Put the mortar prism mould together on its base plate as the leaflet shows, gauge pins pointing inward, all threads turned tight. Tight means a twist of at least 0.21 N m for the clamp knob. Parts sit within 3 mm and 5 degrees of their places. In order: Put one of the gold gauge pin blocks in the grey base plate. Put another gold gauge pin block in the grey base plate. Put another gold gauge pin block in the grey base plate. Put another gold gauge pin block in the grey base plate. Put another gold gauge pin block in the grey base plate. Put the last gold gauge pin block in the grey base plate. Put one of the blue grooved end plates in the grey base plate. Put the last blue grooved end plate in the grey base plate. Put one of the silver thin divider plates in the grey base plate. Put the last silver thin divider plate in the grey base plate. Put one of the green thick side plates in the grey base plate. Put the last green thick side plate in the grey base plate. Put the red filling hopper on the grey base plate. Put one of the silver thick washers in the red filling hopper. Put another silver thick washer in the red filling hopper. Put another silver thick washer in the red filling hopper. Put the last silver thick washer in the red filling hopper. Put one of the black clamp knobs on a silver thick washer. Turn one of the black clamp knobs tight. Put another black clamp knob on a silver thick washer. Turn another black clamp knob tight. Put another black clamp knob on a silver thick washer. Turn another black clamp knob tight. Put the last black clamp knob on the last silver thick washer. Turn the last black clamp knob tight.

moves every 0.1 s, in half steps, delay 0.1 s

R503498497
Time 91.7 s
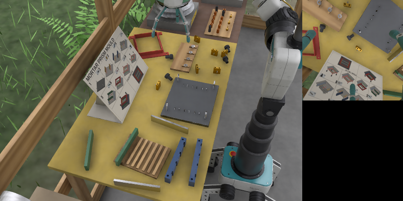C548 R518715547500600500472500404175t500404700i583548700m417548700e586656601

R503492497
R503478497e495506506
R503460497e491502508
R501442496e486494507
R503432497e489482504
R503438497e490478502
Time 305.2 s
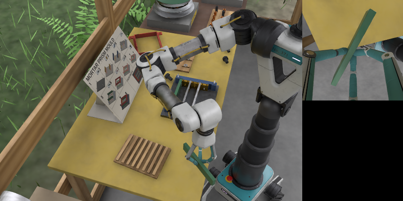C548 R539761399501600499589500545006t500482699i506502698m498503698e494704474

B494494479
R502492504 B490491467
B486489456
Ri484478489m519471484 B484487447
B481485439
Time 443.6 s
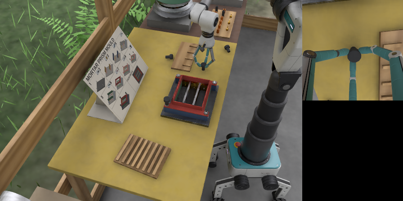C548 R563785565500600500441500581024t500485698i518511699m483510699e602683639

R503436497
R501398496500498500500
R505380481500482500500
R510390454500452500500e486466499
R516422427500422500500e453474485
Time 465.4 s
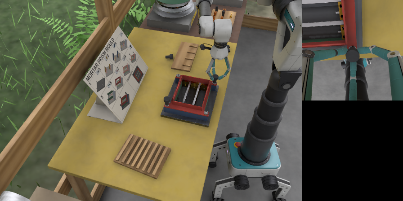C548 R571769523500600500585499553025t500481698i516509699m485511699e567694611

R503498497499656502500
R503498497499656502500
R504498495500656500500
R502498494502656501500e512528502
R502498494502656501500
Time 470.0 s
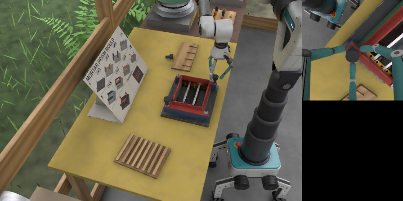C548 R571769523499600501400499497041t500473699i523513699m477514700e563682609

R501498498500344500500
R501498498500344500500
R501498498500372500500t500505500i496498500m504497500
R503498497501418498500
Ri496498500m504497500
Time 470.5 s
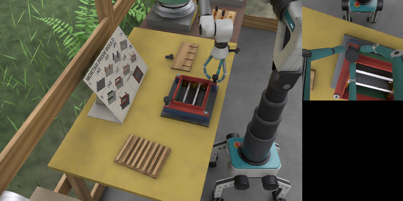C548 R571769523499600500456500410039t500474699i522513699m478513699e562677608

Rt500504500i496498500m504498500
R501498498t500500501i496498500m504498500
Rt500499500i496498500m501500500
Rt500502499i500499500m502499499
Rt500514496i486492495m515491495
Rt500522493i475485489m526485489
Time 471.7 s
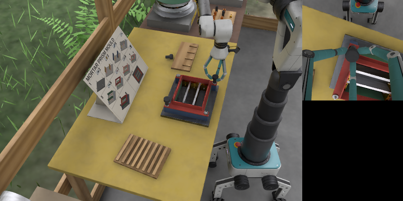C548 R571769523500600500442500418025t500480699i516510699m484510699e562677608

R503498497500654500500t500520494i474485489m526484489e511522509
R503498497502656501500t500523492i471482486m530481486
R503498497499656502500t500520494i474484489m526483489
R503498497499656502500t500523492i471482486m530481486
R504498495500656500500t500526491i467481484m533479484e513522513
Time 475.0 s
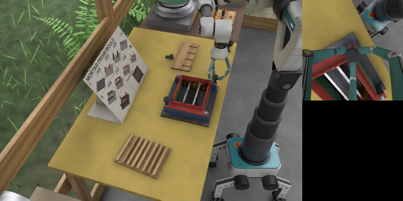C548 R571769523500600500519500402030t500478699i518511699m482511699e571706610

Rt500497500i503502500m497502500
Rt500497500
Ri504502500m497502500
hold
R501498498500492500500m498500500
R501498498500450500500t500499500i501500500
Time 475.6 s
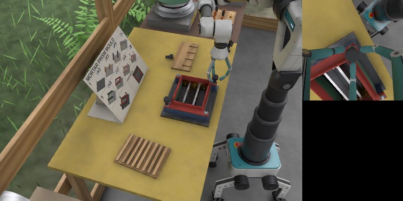C548 R571769523500600500520500402039t500474699i522514699m478514699e571706610

R501498498500404500500m499500500e497472510
R503498497500368500500
R503498497500352500500
R503498497500346500500
R501498498500344500500e497466510
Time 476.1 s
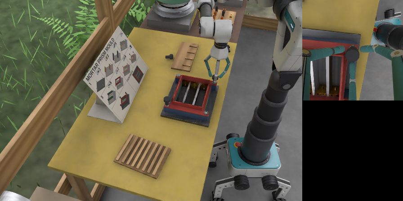C548 R571769523500600500581500442040t500473699i523513699m477513699e569702611

R501498498500344500500
R501498498500344500500
R503498497500344500500
R503498497500344500500e495466506
R503498497501344498500
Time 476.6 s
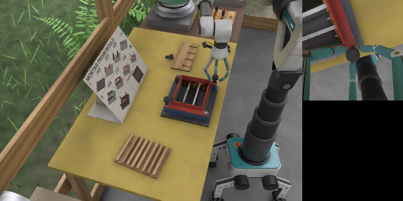C548 R571769523500600500588500548040t500473699i523513699m477513699e568696611

R503498497501344498500
R501498498500344500500
R501498498500346500500
R501498498500346500500e498470506
R503498497501344498500
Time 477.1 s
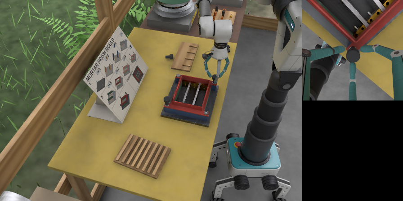C548 R571769523500600500496500600040t500473699i523513699m477513699e566690610

R503498497501344498500
R503498497501344498500
R503498497498344499500e499468504
R503498497498344499500
R501498498500344500500
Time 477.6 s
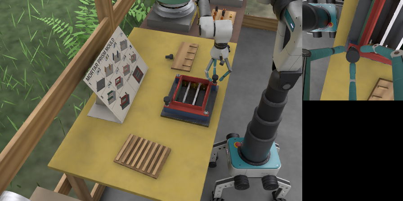C548 R571769523500600501408500540040t500473699i523513699m477513699e563684609

R501498498500344500500
R503498500501344498500
R503496497501344498500
R503498497501344498500e497470503
R501498498500352500500t500501500i498499500m502499500
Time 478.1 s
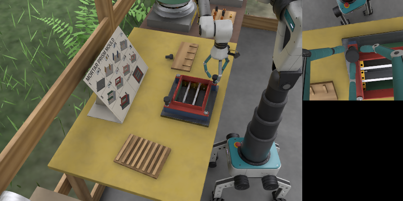C548 R571769523500600501424500435040t500473699i523513699m477513699e562679608

R501498498500394500500t500503500i496498500m504498500
R501498498500442500500
Rt500503500i496498500m504498500
Rt500503500i497498500m504497500
Rt500503500i497498500m504497500
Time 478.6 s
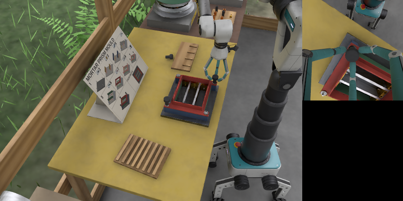C548 R571769523500600500472500404031t500477699i518511699m482511699e562675608

Rt500503501i501500500m500499500
Rt500509498i488492496m513493496
Rt500520493i474484489m527485489
Rt500529488i463479482m537479481
R503498497500508500500
R503498497500546500500t500519493i473485488m528484487
R503498497500592500500t500517494i475486489m525485489
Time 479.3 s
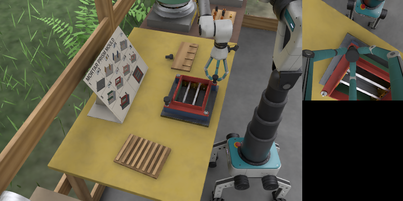C548 R571769523500600500469500405025t500481698i516509699m484510699e562676608

R503498497502626501500
R503498497502642501500t500519493i473486488m527484488e508522509
R503498497502646501500t500523492i469484486m531482485
R503498497500648500500t500519493i472486488m527483487
R503498497500650500500t500522492i469484486m531481485e513524513
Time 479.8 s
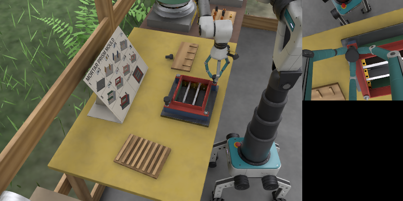C548 R571769523500600501406500465025t500480698i516509699m484510699e562680608

R503498497499650502500t500525491i466482484m534479483
R503498497502650501500t500526490i464481482m536478481
R504498495500648500500e511518509
R504498495500648500500
R503498497499648502500m536478482
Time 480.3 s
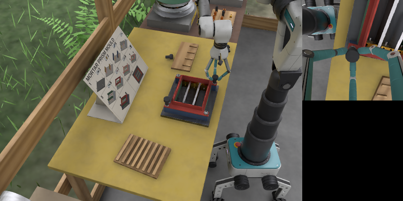C548 R571769523500600501424500565025t500481698i516510699m484510699e564685609

R503498497499650502500
R504498495500646500500
R501498496500628500500
R501498496500606500500m534476482
R501498496500590500500i462483483m533475482
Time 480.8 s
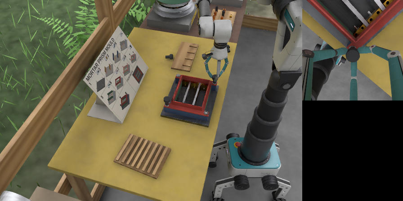C548 R571769523501600500514500599025t500481698i517509699m486512699e566690610

R501498496500582500500e509508508
R501498496500580503500i461484482m532474482
R501498496500578503500
R501498496499578502500t500525491i460485482m531473482
R500498497500576500500
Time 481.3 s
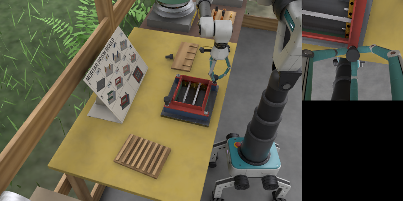C548 R571769523500600500567500575025t500481698i518508699m488513699e566693610

R500496497500554500500i458487482m528471483
R500496497500530500500
Ri458488482m528470483
hold
Ri457489482
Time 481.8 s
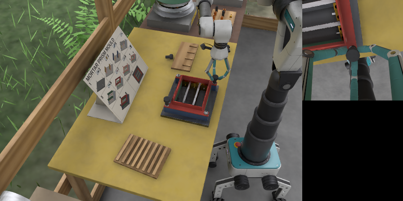C548 R571769523501600500585499553025t500481698i518508699m488512699e567695611

Rm527469482
R501498498500512500500
R501498498499528502500t501525491i457489481m528469482
R501498498499542502500
R501498498500550500500
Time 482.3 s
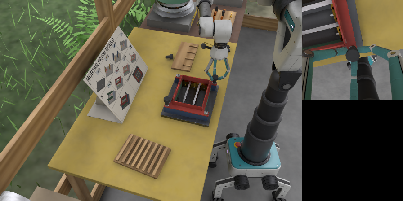C548 R571769523500600500589500546025t500481698i518508699m487512699e567695611

R500496497500544500500t501525491i456490481m527468482
hold
hold
Rt501525491i456492481m526466482
hold
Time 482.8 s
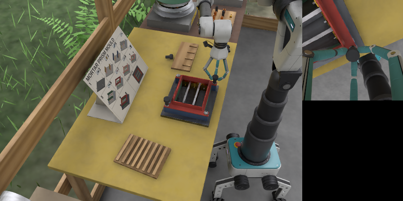C548 R571769523501600500597500526025t500481698i518508699m487512699e568697611

Rt501525491i455491480
R503498497
R503498497502508501500
R503498497502522501500
R501496496500538500500e506498508
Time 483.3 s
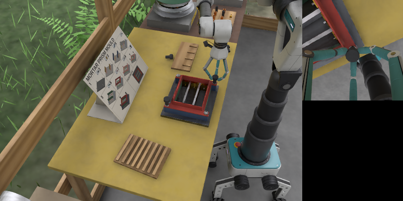C548 R571769523500600500597500523024t500481698i516510699m486511699e568697611

R503496497500548500500
R503498497499548502500t501525491i455491480m527466481
R503498497499534502500
hold
hold
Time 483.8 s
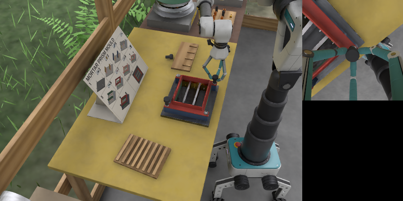C548 R571770523500600500600500497024t500481698i516510698m486510699e568698611

Rt501525491i457490481
hold
Rt501525491i459488481
R501496496502514501500
R501496496502530501500
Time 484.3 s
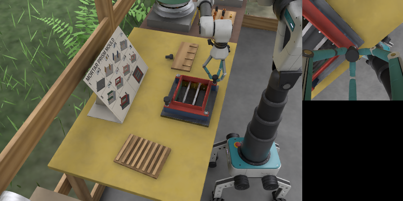C548 R571770523500600500600500495024t500480698i514512698m484509699e569698611

R501496496500544500500t501526491i461487482
R501496496500550500500t501526491m529468481
R500498497500542500500
hold
Rt501526491
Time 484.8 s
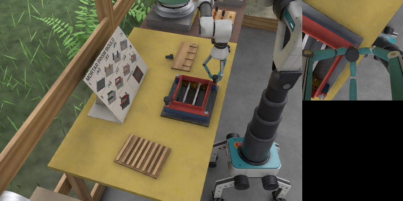C548 R571769523500600500595500469024t500480698i515510698m486510699e569700611

Rt501526491
Rt501526491i459488482
Rt501526491i460487482
R500496497500508500500t501526491
R500496497500524500500t501526491
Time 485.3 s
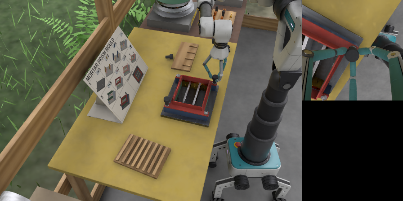C548 R571769523500600500594500467024t500480698i515511698m485510699e569700611

R500498497502540501500t501526490m528467481
R500498497502550501500t501526491
R501498498502548501500t501526491m526466482
R501498498500534500500t501526491
R501498498500520500500t501526491m525464482
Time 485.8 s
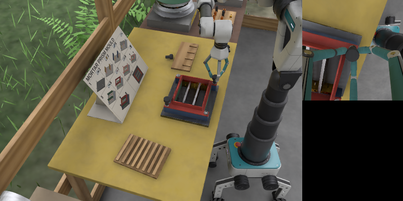C548 R571769523500600500583500444024t500480698i517509698m487511698e569701611

Rt501526490i458490481
Rt501526490m525463481
Rt501527490i458491482
Rt501524492i464486485m527469483
Rt501511497i483496495m512487495
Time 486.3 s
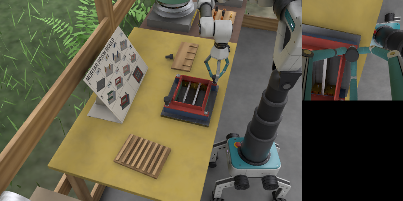C548 R571769523500600500580500440024t500480698i516508698m486511699e570702611

Rt500499500i500501500m500500501
Ri500501500m499500500
R501498498t500498500i500501500m498499500
Rt500498500i500501499m497499499
Rt500496500i502502500m496500500
Rt500495501i505505500m491502500
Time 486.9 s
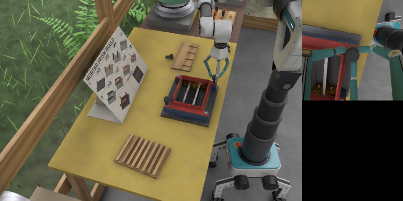C548 R571769523500600500579500439031t500476698i519509699m484513699e570702611

Rt500497501
Rm495501501
Rt500499500m499500500
Rt500499500
Rm500499500
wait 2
R503478500500498500500e501482511
R506460508499492502500t500498501i502501501m498501500
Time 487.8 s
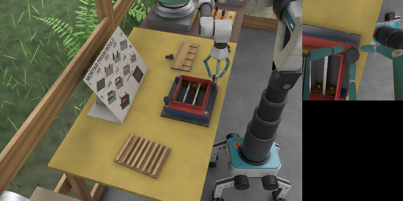C548 R571769523500600500579500439043t500472699i524514699m476514700e570702611

R513452534494472501500
R525458564490448500500t500498500
R533476598486426499500
R541492617483412502500
R545504625482406503500
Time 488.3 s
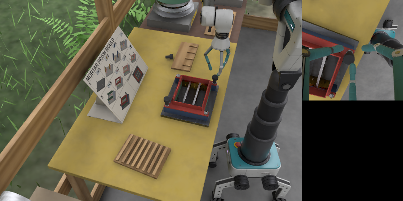C548 R574762532501600495592497460048t500469700i526515700m474515700e580694623

R546508626481402507500
R546510624480402509500
R543508621480404512500
R540508618480406515500
R539508616479408516500
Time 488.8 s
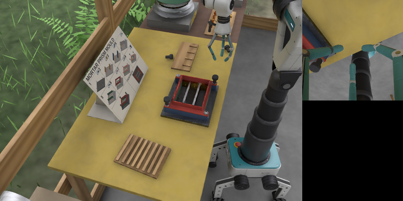C548 R583764557504598482596501527048t500469699i526515700m474515700e624680645

R539510616479410519500e668420491
R539510616479412519500e642432482
R541510617478412523500e623442474
R541510620477410525500e603456473
R541510623477410528500e584468474
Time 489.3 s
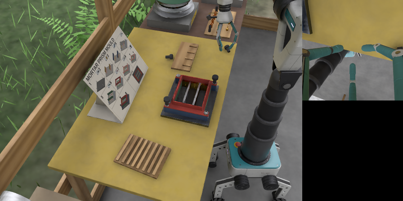C548 R591766581507595471560519577048t500469699i526515700m474515700e657665644

R543510624475408531500e573484477
R541518620476412532500
R539534607477420531500
R531550582482438524500
R518556551489460517500
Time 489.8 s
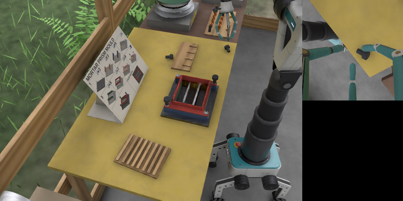C548 R599770606510591459499541591048t500469699i526515700m474515700e671661640

R508548522
R503528505
R501512498502496501500
hold
hold
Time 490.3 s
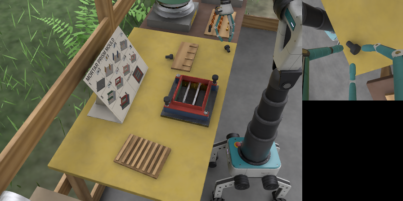C548 R602778613510589456480545587048t500469699i526515700m474515700e669663641

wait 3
R500496497
hold
R498498499
R498498499
hold
hold
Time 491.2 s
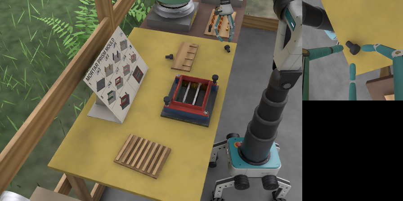C548 R601778613511590457480545587048t500469699i526515700m474515700e668663641

R502510491
R504526483
R506540477
R508546475
R506544477
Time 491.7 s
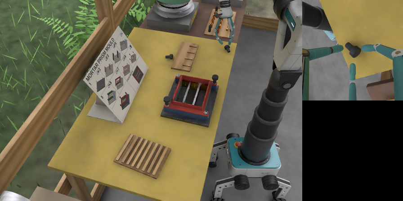C548 R602783610511589457480545587048t500469699i526515700m474515700e667664642

R507538479
R504526485
hold
hold
R501498496
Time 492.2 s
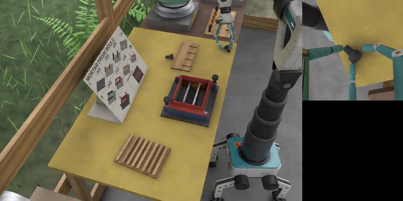C548 R603789608511590457480545587048t500469699i526515700m474515700e663666643

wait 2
Rt500505500i495497500m505497500
hold
Rt500505500i495497500
Rt500505500i495497500m505497500
Rt500505500i495497500
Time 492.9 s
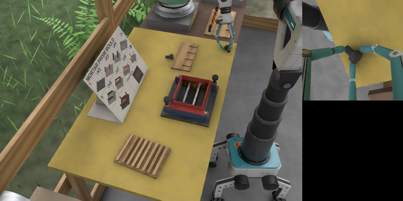C548 R603789607511590457480545587037t500474699i521512700m478512700e663666643

Rt500505500i495497500m505497500
Rt500505500i499500499m500501499
Rt500505500m500501499
Rt500500499i497499499m503499499
Rt500505498i487492496m513493497
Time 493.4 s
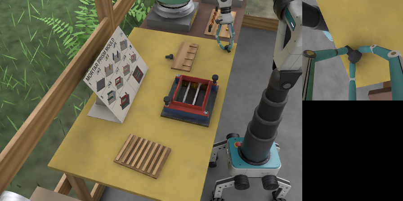C548 R603789607511590457480545587030t500482700i520511700m479512700e663666643

Rt500512496i478487493m522488493
Rt500518494i472486489m527486490
R501490498m526488490e510506498
R501476498i473488489
R501464498i472488489m527489490
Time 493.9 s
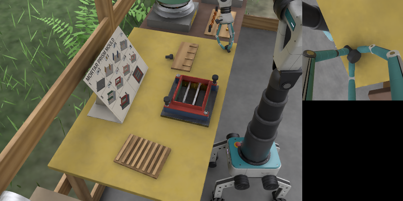C548 R603789607511589457480545587023t500485697i518508699m482508699e663666643

R500456497t500512496
R500462497i472489489
R500476497
Rm528490489
hold
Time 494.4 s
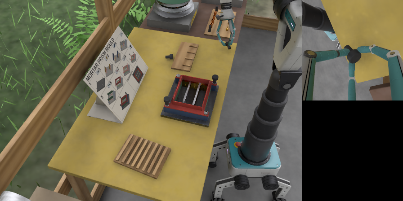C548 R603782607511590457480544587022t500487697i517508699m482508699e667664642

hold
R490492490510500503500i472490489m527491490
R477488478525500505500
R458482463545500509500
R442476447562500513500
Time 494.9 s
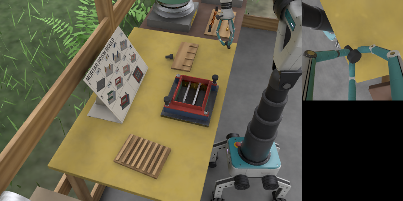C548 R601782607510592461479540589022t500487697i518509700m482509699e667663642

R427474437573498516500t500511497i471490489m528492490
R419474435580500519500
R416476438580500519500
R417476444579502521500
R420482447576502521500e255614476
